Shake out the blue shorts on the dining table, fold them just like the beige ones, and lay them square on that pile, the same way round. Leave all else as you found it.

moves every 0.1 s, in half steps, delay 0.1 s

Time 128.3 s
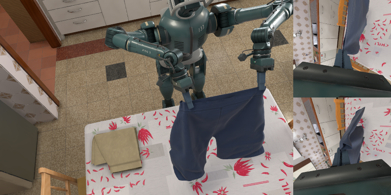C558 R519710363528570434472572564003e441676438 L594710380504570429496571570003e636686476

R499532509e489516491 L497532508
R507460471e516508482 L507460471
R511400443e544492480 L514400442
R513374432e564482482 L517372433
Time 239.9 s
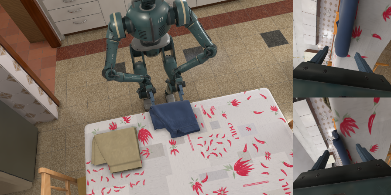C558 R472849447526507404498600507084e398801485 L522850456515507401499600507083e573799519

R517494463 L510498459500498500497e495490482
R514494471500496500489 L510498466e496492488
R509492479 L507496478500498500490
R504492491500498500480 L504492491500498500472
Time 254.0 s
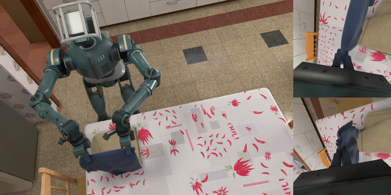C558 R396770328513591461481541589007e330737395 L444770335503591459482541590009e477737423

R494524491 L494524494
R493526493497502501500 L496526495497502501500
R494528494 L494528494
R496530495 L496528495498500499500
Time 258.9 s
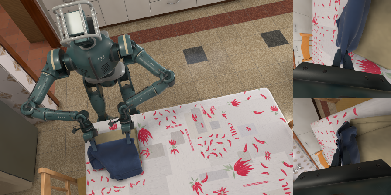C558 R388812356518577439485564576007e303760398 L437812363506577436486564575009e497759437

R494526532489500498500 L494526532489500498500
R495526530489500498500 L494526532489500498500
R495526530489500498500 L495526530489500498500
R493526529489500498500 L493526529489500498500
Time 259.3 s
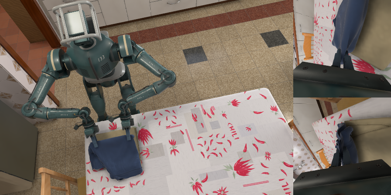C558 R386818363519571433486570570007e301764400 L435818370508571430487570570009e499763439

R494526527489500498500 L493524529489500498500
R495526526489500498500 L494524527489500498500
R495522526489500498500 L495524526489500498500
R495520526489500498500 L495520526489500498500
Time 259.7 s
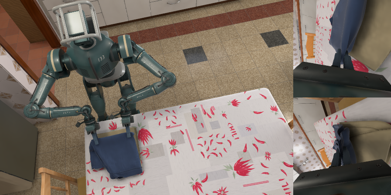C558 R385824369520565427487576564007e300770401 L434824376509565425488576564009e499769441

R494520525489500498500 L495518523491500499500
R496520524489500498500e504518505 L496518521491500499500
R496518521489500498500 L495518523491500499500
R497516519491500499500 L496516521491500499500
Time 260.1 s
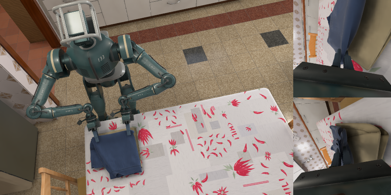C558 R384828374521559422489581558007e300775403 L433828382510559420489581558009e499774443

R497516519491500499500 L497516519492500497500e494514501
R497516519491500499500 L497516519492500497500
R496514517494500498500 L496512517492500497500
R498508511496500500500 L498506511496500500500
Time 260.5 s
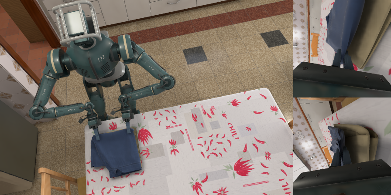C558 R383831378521554418489584553007e301779404 L432832386511554416491584553009e498778444

hold
hold
L500500500
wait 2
R500502504 L500502504
R497504508498500499500 L498506511498500499500
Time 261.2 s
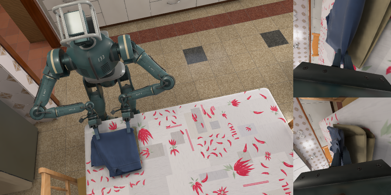C558 R383832379521553418489585552007e301781405 L432832387511553416491585552009e497779445

R496506514 L497508515
R496508517498502499500 L496508517497500501500
R497508515 L496508514
R498506511 L498506511
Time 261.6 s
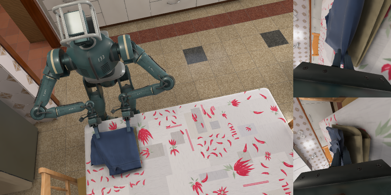C558 R383833381521552417490585551007e301783405 L432834389511552415491586551009e497781445

R498504506
hold
L499500502
hold
R500500500500500500503 L499500502500500500510
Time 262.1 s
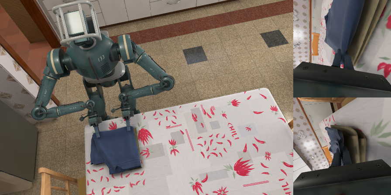C558 R382834383521552417490585551007e302784406 L431835391511551415491586551009e497782446

hold
R502500501502500501512 L499500502503500502511
R501500503504500500500 L499498502506500502500
R500498504509500501512 L501498503509500501509
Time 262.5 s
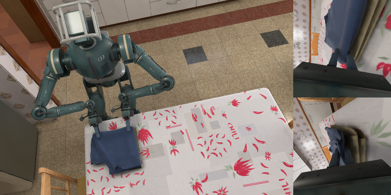C558 R382835383521553418490585552020e302784406 L431835391511552416490585552023e497782446

R498496511517500504500 L499496509515500503500
R496492517523500505500e497478491 L496492517521500504500
R494490525518500505500 L495490526519500503500
R494488532513500501505 L494488532513500501504
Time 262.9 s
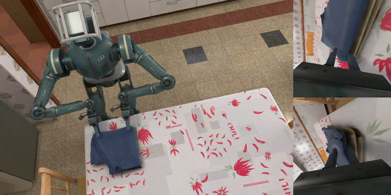C558 R382834385520562424488578561032e301781405 L431834393510562422488578561032e498780445

R493484536511500502500 L492484538511500502500e502490497
R494480539511500502506 L493480541511500502507
R494468539513500501500 L494468539513500501500
R493458536517500504507 L494456534518500502506
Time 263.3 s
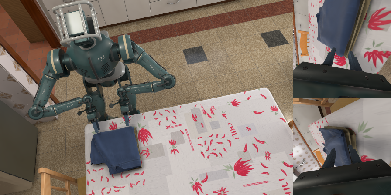C558 R380830393519569430487572568043e300780404 L429830401508569428487572568043e499778445

R496452524520500506500 L495450523521500504500
R498448511521500504506 L498450511521500504506
R499450502521500504500 L502452501521500504500
R500452496521500504504e498458489 L502454497521500504505
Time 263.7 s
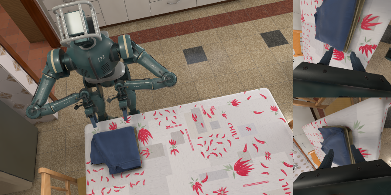C558 R379820399517579441484561578056e300774403 L428820407506579439485561578055e500772444

R503454492519500503500 L502456494519500503500
R503458492517500504500 L501460491516500501500
R500476496 L502476494509500501500
R501492498503500499500
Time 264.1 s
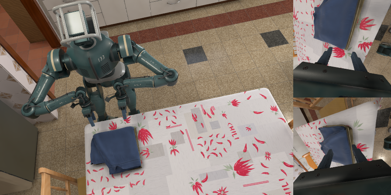C558 R380810398514587454483548586060e299766401 L428810405504587452484548586060e501764442

R500500500 L500500500
hold
hold
hold
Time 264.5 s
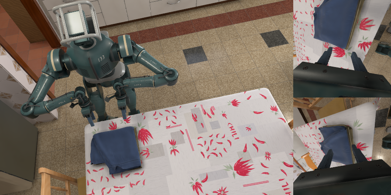C558 R380809397514588455483547586060e299766401 L428809405504588453484547587060e501763442

hold
R502502501
hold
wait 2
B496500500
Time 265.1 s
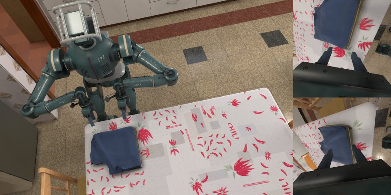C558 R380809397514588455483547586060e299766401 L428809405504588453484547587060e501763442

B484500500
B468500500
B455500500
B449500500
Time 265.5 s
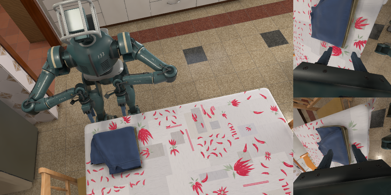C558 R378809406514588455483547587060e298766407 L427809414504588453484547587060e500763449

B452500500
B461500501
B475500501
hold
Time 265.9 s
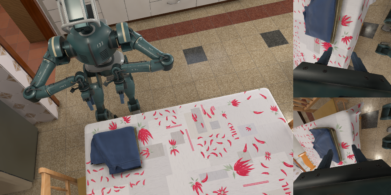C558 R375809426514588454483548586060e295766428 L423808434504588452484548586060e496763470

hold
hold
hold
hold
